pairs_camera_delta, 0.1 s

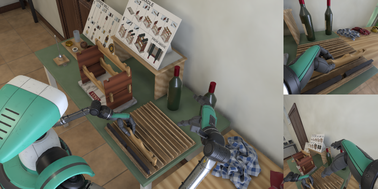R 168 58 1029, -52 -11 85, 54 -81 23, 96, tips 15 -12 123, 21 106 124, 4 106 125, -13 107 122, -28 104 102. L -56 194 1456, 40 90 19, -85 44 -28, 7, tips 15 -35 124, 21 -58 126, 4 -56 125, -13 -53 121, -28 -53 109. Base. Camera 2087, 0 -70 -71

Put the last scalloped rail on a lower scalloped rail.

R: position x=+0 y=+0 z=+0 thumb thumb_x=+0 thumb_y=+0 thumb_z=+0 | L: position x=-1 y=-26 z=-26 grip=-7 thumb thumb_x=+1 thumb_y=-18 thumb_z=-6 index index_x=+0 index_y=+11 index_z=-4 middle middle_x=+0 middle_y=+4 middle_z=-2 ring ring_x=+1 ring_y=+3 ring_z=-1 little little_x=+0 little_y=-1 little_z=+0
